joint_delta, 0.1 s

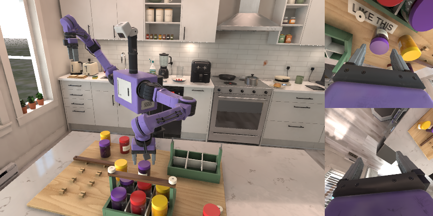R joints 160 33 63 84 24 -148 108, 386 -174 1402, 0 0 -100, 0 100 0, 94. L joints 102 98 81 88 51 131 -2, 354 576 1034, -16 -21 -97, 80 -60 0, 70. Torso joints 807. Base. Camera 753 1171 1564, -60 -72 -36, -77 63 2

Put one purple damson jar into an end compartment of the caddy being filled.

R500501500500500500500500 L499503465502538440532500 B500500500
